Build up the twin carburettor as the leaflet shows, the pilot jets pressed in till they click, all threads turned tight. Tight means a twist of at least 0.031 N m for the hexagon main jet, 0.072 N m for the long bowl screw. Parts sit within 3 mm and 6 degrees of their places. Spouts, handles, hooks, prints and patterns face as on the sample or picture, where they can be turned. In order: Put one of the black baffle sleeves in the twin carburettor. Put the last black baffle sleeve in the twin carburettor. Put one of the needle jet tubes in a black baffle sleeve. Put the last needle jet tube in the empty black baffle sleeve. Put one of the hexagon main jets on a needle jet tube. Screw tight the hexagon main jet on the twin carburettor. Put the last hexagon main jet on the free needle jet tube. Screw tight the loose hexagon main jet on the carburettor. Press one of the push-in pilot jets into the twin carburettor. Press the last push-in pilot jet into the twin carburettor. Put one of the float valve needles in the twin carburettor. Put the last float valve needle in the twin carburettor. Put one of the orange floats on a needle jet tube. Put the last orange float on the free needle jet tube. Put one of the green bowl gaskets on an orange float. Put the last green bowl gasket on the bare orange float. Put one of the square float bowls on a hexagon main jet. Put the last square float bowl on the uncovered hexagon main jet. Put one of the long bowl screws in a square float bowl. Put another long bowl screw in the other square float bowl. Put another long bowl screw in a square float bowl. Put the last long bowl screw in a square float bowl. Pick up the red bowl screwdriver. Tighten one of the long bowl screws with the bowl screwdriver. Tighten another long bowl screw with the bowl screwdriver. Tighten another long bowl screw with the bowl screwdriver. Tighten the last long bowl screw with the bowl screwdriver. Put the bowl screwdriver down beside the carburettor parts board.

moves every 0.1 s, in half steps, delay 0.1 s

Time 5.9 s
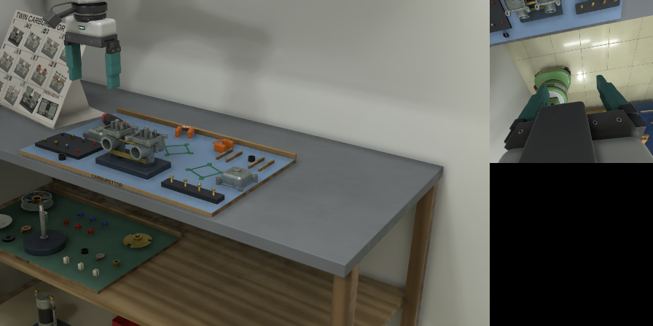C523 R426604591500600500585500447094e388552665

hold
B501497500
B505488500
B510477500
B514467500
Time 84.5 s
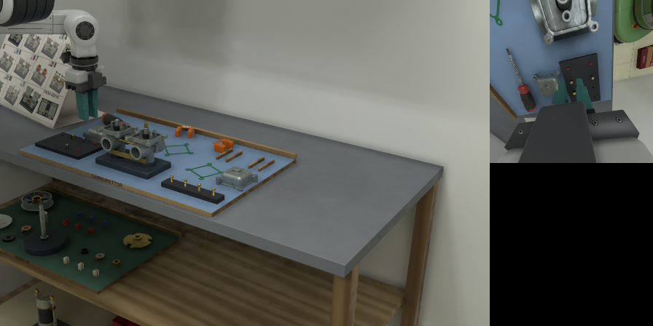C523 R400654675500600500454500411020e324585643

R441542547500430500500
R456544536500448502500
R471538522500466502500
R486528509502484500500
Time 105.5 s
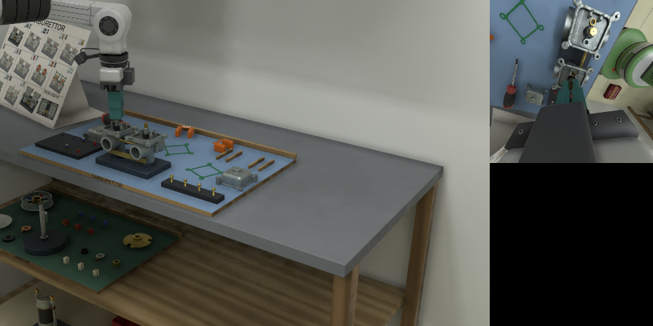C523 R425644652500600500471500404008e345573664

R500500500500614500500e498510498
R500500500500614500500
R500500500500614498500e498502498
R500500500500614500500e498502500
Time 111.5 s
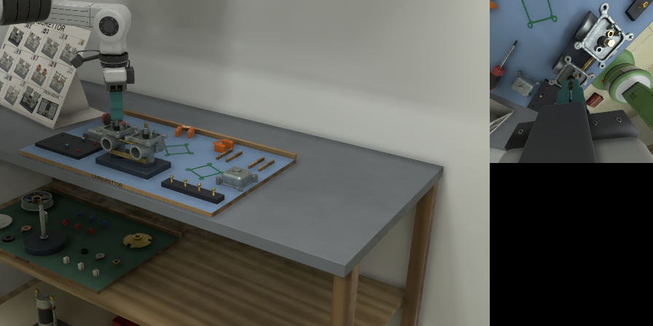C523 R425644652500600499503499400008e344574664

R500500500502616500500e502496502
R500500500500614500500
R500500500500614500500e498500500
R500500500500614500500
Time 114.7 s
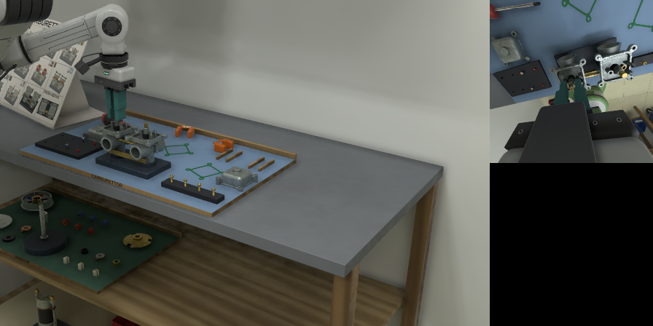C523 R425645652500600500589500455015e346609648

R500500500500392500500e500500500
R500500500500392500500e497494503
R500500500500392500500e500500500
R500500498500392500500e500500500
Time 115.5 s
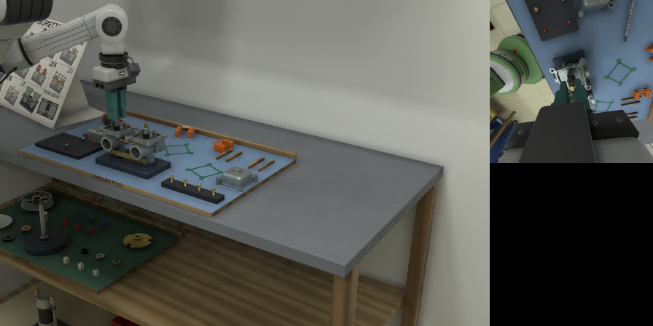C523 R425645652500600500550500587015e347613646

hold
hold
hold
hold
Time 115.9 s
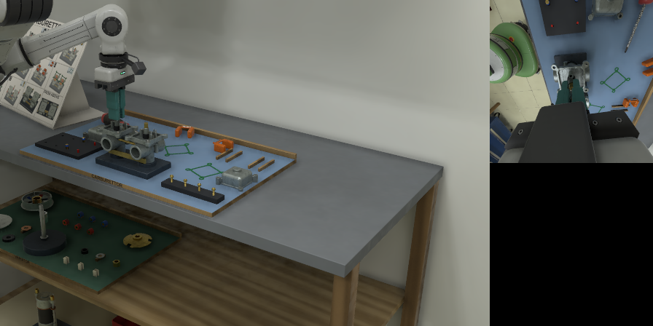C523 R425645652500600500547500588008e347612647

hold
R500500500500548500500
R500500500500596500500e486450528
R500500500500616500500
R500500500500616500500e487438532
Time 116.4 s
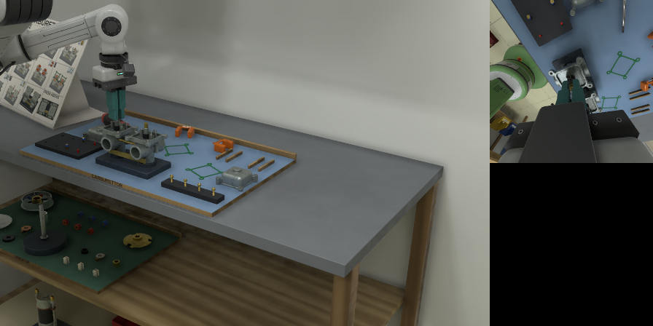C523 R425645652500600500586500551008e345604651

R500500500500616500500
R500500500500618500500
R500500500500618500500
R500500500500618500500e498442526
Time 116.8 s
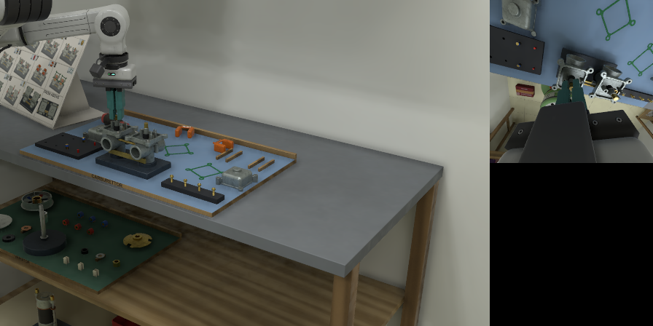C523 R425645652500600500595500468008e343592657

R500500500500618500500
R498500500500618500500
R498500500500616500500
R498500500502616500500e506452518
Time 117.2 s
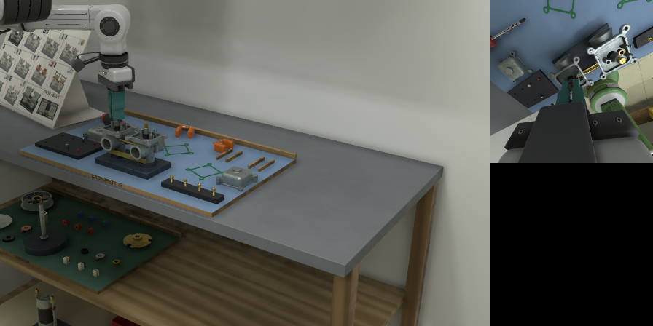C523 R426645652500600500528500404008e343582661

R498500500502618500500
R498500500500618500500
R498500500500616500500e507480506
R498500500500612500500e502490502
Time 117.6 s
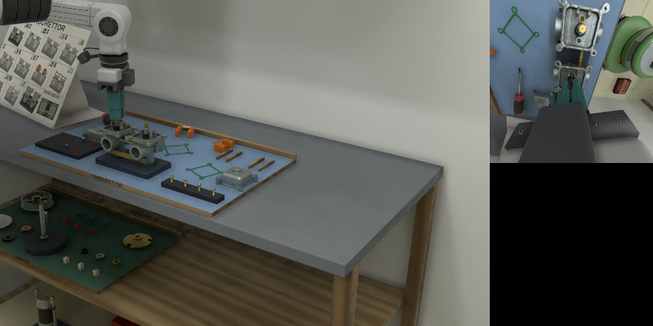C523 R426645652500600500447500415008e344574664

R500500500500612500500e502494502
R500500502500612500500e498502500
R500500502502612500500
R500500502502612500500e498504500
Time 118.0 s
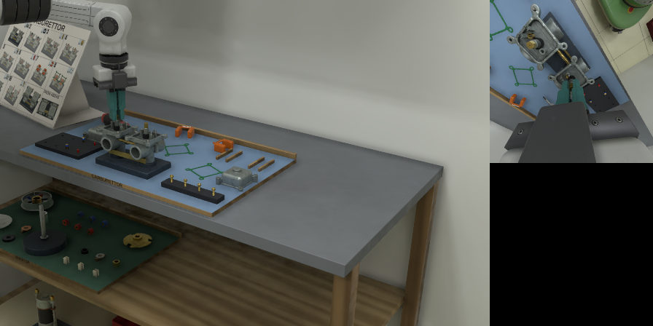C523 R425645652500600500404500471008e345572664

R500500502500612500500e500506498
R500500502500612500500e500498500
R500500500500584500500
R500500500500540500500
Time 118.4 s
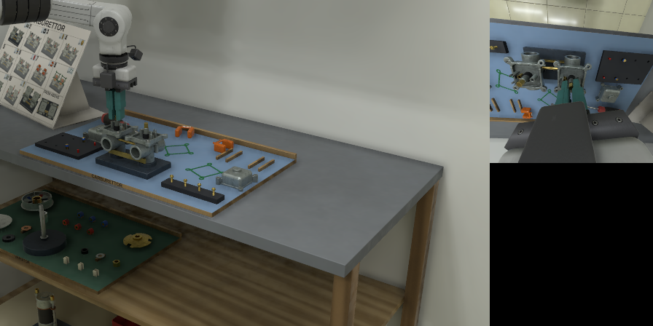C523 R426645652500600500410500543009e345572665

hold
hold
R500500500500500500510
R500500500500500500506
hold
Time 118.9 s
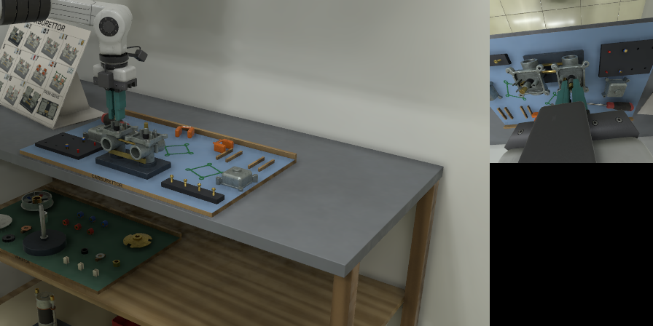C523 R426645652500600500412500547009e345571665

hold
R500496500
R498484500e497500497
R495474503500496500504e490508492
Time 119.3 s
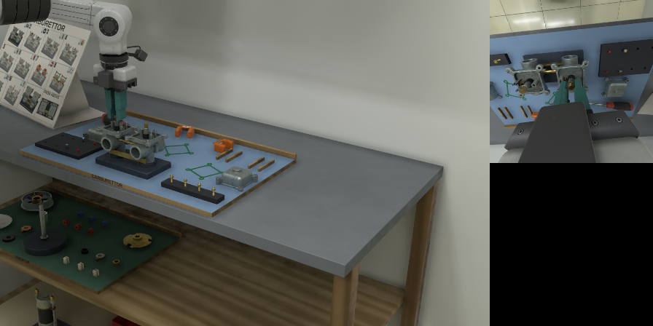C523 R425643653500600500411500546015e345571665

R485476515500484500500e477510483
R469490530500470500500e465504474
R449514546500452500500e447508460
R436534558500440500500
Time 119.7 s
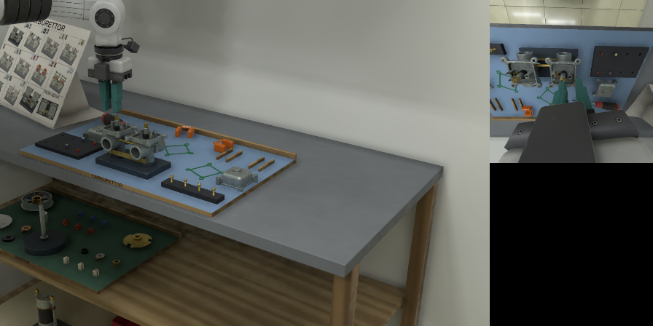C523 R417643660500600499402500521019e337573659

R431548565500434500500
R431554567502432500500
R433558563502434500500
R438560558500440500500
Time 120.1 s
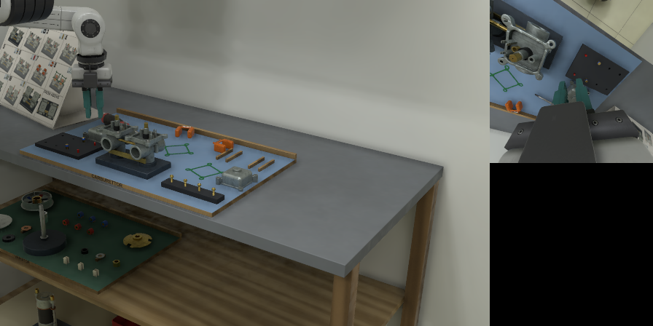C523 R405653672500600500402500479019e327580648

R452558545500454500500
R469550530502468500500
R485534513
R495520505
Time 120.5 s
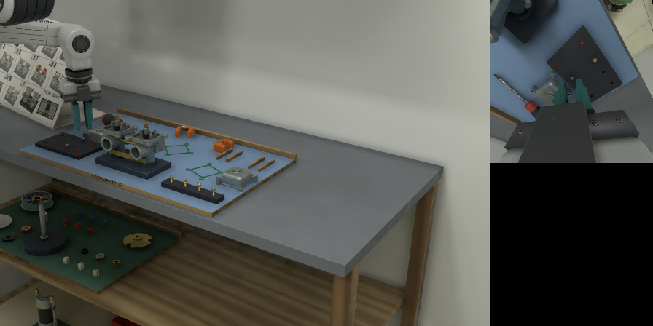C523 R397663679500600500411500455019e325586643

R500508500500500500500
hold
hold
R500498500
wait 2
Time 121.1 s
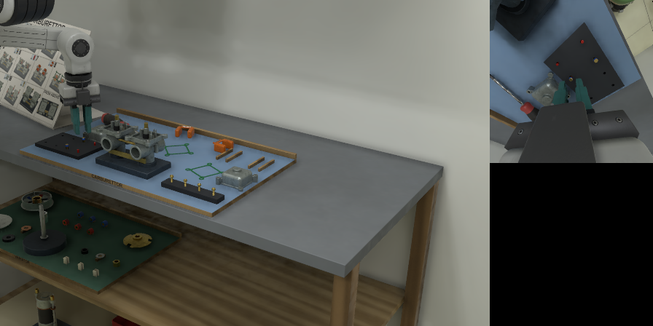C523 R397664679500600500411500455019e325587643

hold
R500506500
R500516500
R500522500
R500522500
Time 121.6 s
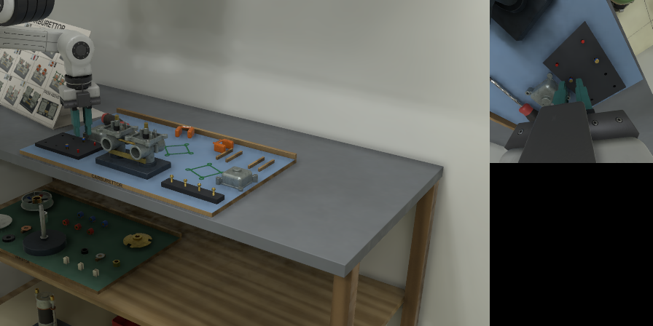C523 R397668679500600500411500455019e326589643

R500518498
R500510500
R500504500
hold
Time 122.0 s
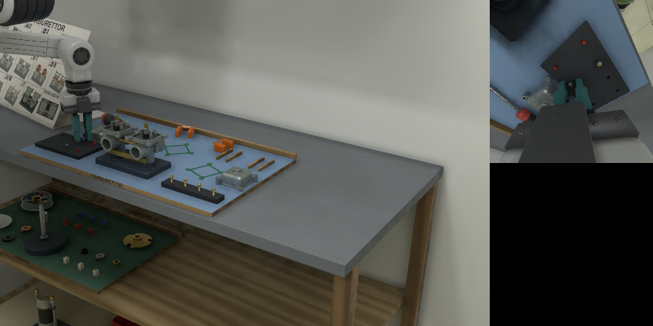C523 R397670679500600500411500455019e326590643

R500500500500500500481
R500498500
hold
hold
hold
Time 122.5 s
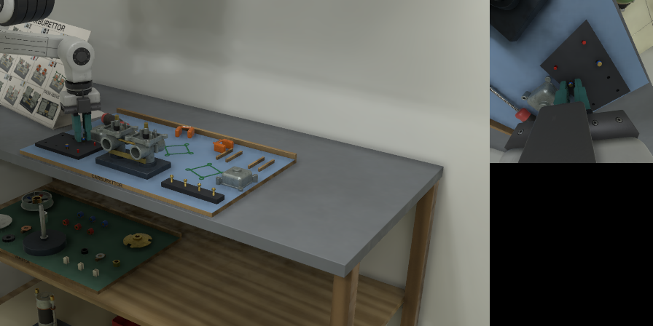C523 R397670679500600500411500455007e326590643

hold
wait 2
R500490500
R502478498500498500500
R508464490500494500500
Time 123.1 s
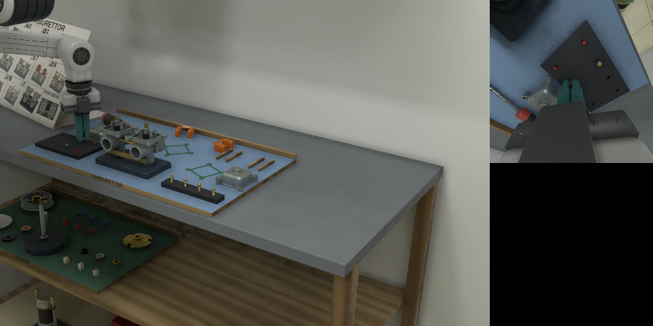C523 R397669679500600500411500455006e326589643

R519456477500486500500
R535446462500478500500
R549440451500470502500e514492521
R555440444500466502500e522492529
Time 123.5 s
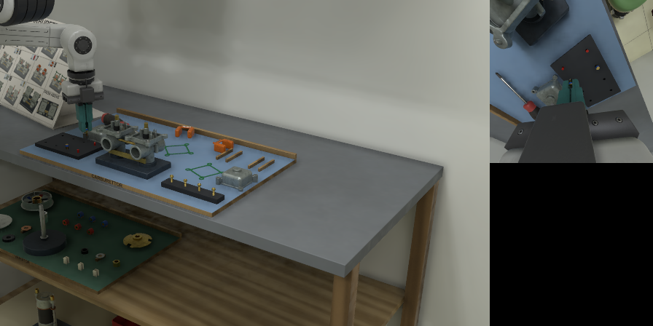C523 R404657672500600500419500442006e327587645

R557440443500464500500
R557442443498464500500
R555448444498466500500
R545462454500470500500
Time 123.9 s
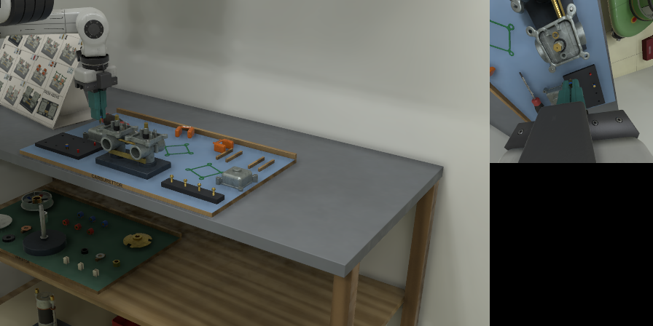C523 R416645660500600500436500423006e334587652

R534476466500478500500
R521492480500488500500
R510502490500494500500
hold
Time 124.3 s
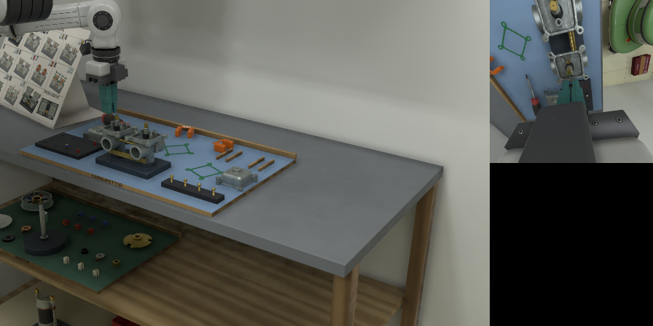C523 R421642655500600500445500417006e338589655

hold
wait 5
R500500500
R498502500
hold
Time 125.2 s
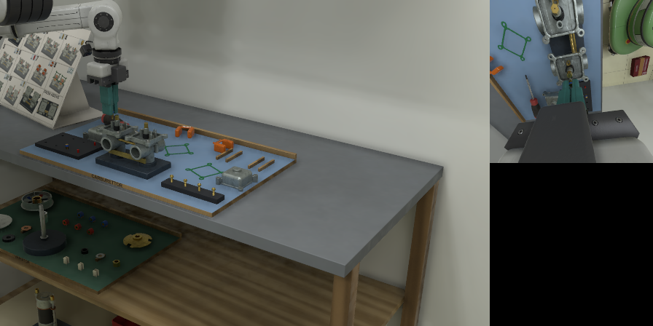C523 R421643655500600500445500416006e338590655

R500502500
R500504500
R500506500
R500508500
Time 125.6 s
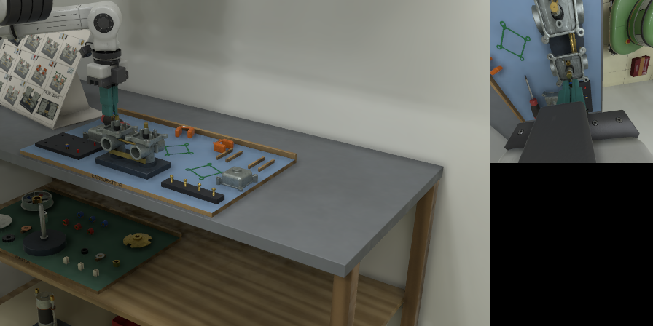C523 R421644655500600500445500416006e338590654

R500508500
R500508500
R500510500
R500512500
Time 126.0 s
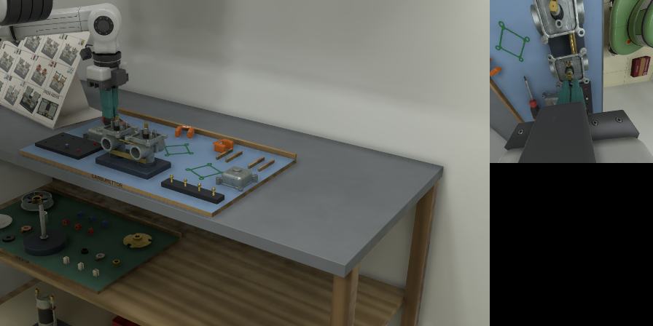C523 R421645655500600500445500416006e338591654

R500510500
R500512500
R500512500
hold
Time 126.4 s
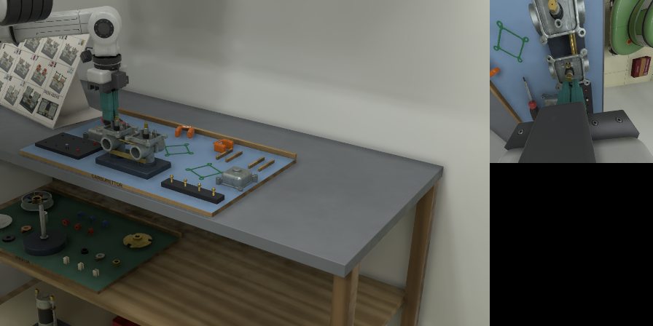C523 R421646655500600500445500416006e338592653

hold
R500500500500500500500
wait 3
R500500500500500500510
R500500500500500500507
hold
hold
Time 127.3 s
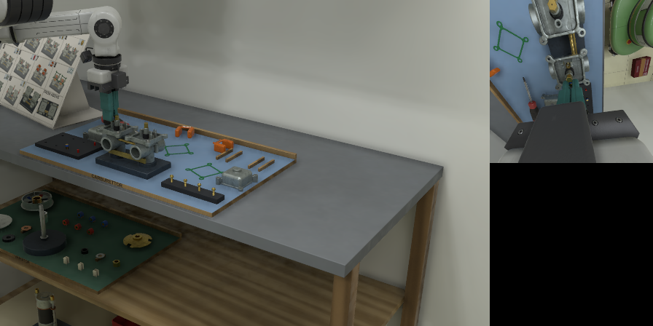C523 R421647655500600500445500416013e338592653

hold
hold
R500496500
R500490500
R496484501
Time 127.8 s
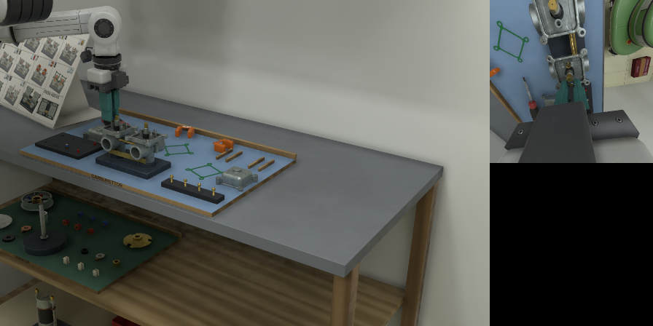C523 R421646655500600500445500416013e338591654

R489484502
R476492507500500500506
R454512517
R432532522
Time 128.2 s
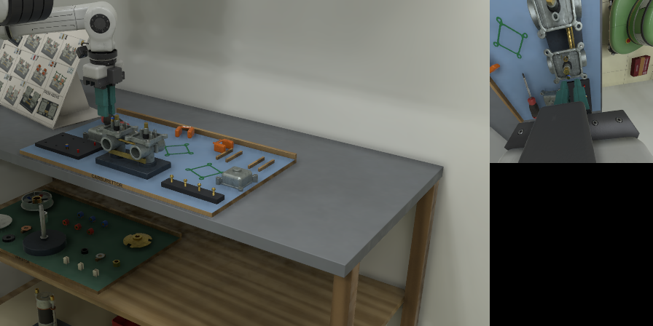C523 R415645657500600500445500416013e333589650

R419544526
R416550527
R416556529
R423554525
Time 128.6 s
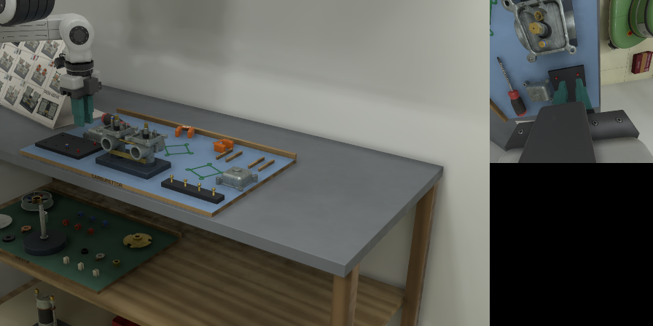C523 R398655663500600500445500416019e320589635

R439548520
R458538514
R478526508
R491512502
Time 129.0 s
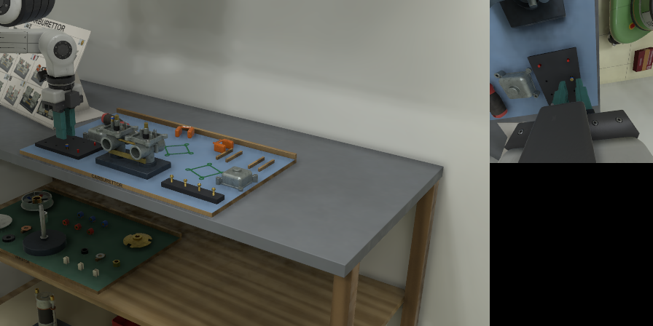C523 R389664666500600500445500416019e316590628

R498504500
hold
hold
hold
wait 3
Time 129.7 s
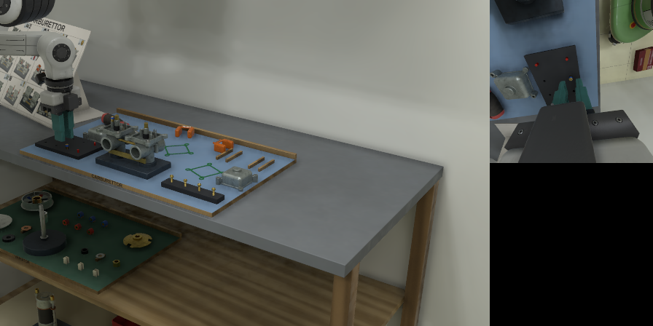C523 R388664666500600500445500416019e316590628

R500506500
R500516500
R502522498
R500522498
R500516500
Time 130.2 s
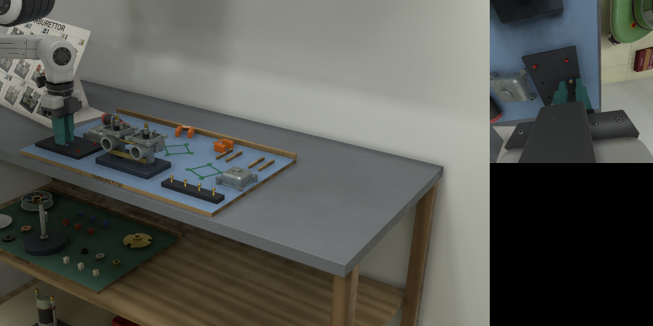C523 R388668666500600500445500416019e317593628

R500510500
hold
R500502500
R500500500500500500481
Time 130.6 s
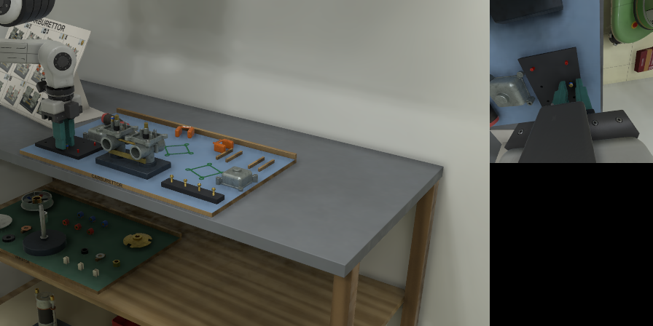C523 R388670666500600500445500416019e317593627

hold
hold
hold
hold
hold
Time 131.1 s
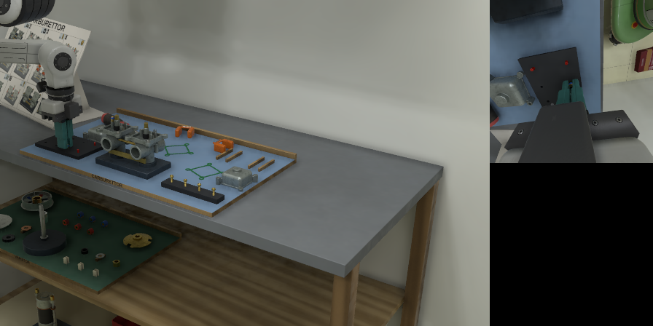C523 R388670666500600500445500416006e317593627

hold
hold
R500484500
R500466500
R505438497
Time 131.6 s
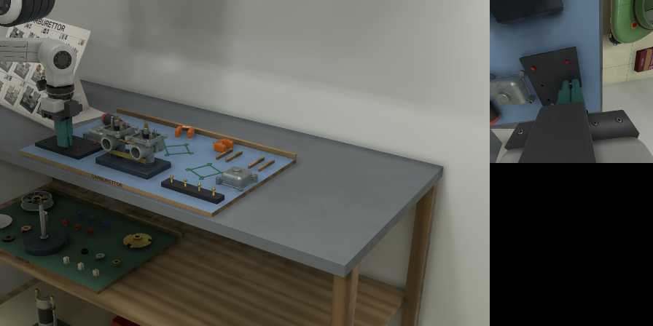C523 R389665666500600500445500416006e317592628

R513416495
R532408486
R552414476
R575432467
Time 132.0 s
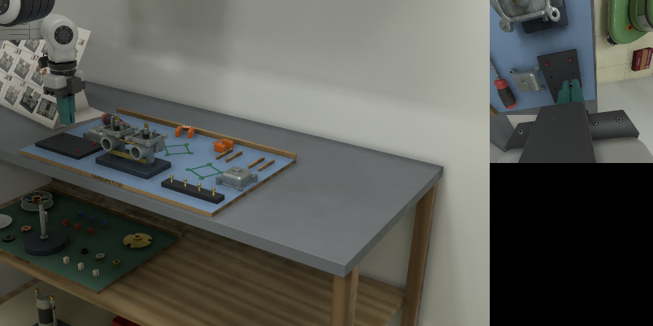C523 R395649663500600500445500416006e317585634

R588450460
R596464455
R597470455
R599472456e599508584
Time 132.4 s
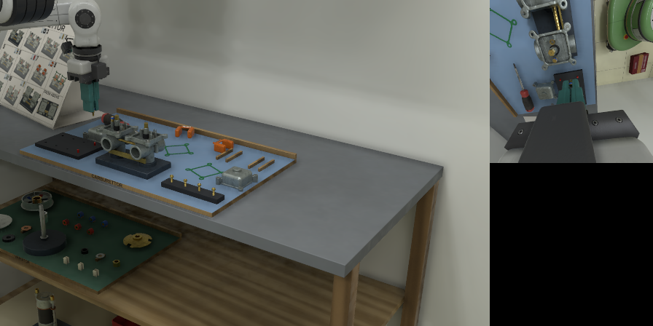C523 R417639653500600500445500416006e332586650

R600474454e609502583
R598482453e615480582
R593496456e614484567
R570516468
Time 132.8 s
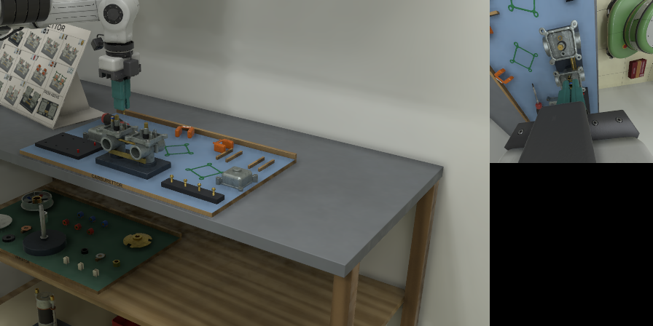C523 R435636645500600500445500416006e355584667

R543534479
R520532492
R507520497
hold
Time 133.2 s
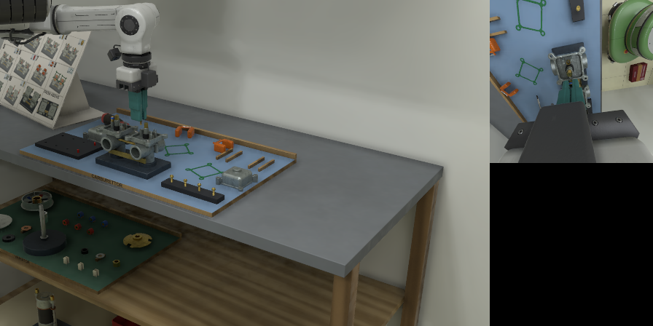C523 R441642642500600500445500416006e362588669

R500502500
hold
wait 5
R498502500
hold
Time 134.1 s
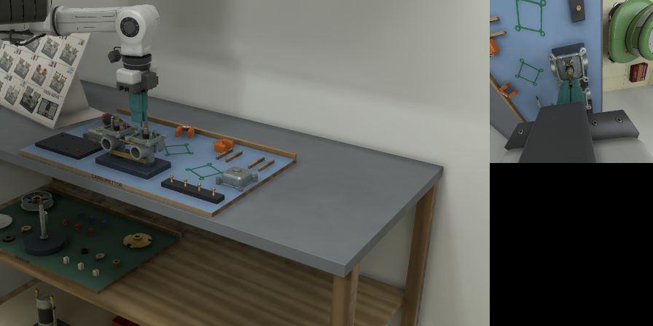C523 R440643642500600500445500416006e362589668

R500502500
R500504500
R500506500
R500508500
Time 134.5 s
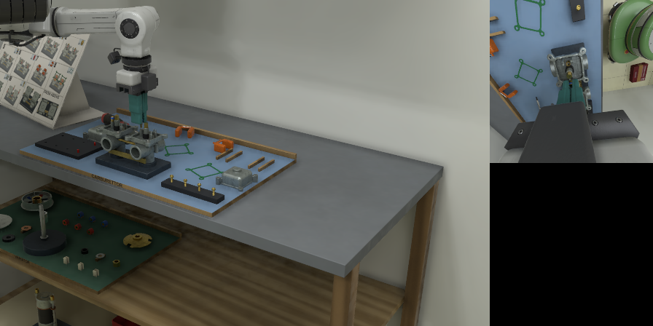C523 R440644642500600500445500416006e362589668

R500508500
R500508500
R500508500
R500510500
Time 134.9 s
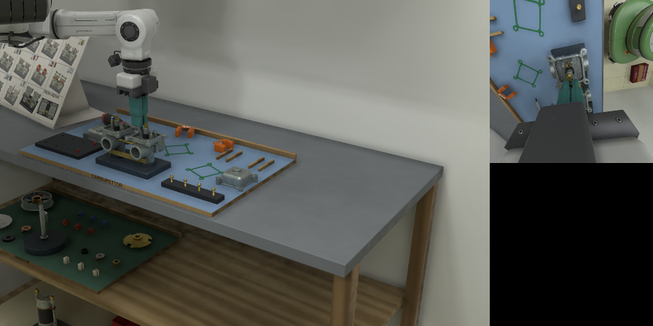C523 R441646642500600500445500416006e362590668

R498510500
R498510500
R498510500
hold
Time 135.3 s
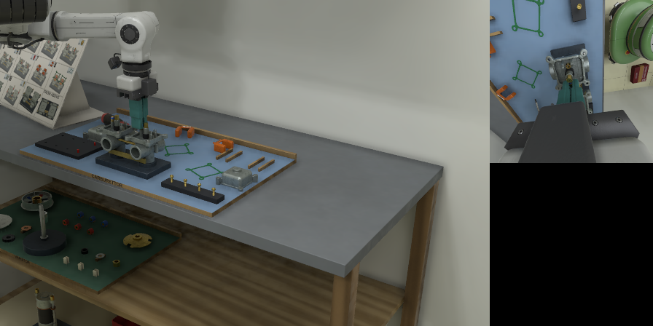C523 R441646642501600500445500416006e361591667

hold
R500500500500500500500
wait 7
R500500500500500500510
R500500500500500500507
hold
hold
hold
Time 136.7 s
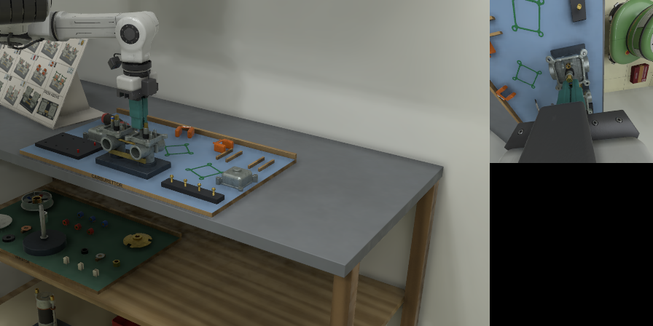C523 R441646642501600500445500416007e361591667

hold
R500496500
R500490500500500502500
R495482503
